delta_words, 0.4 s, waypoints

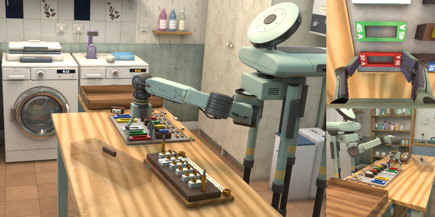R -61 683 1854, 0 100 0, 95 0 32, 95. Base. Camera 708, 2 28 96, 100 -6 0

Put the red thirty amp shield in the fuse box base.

R right 6 up 52 near 14 tipaway 0 close 9 B500500500
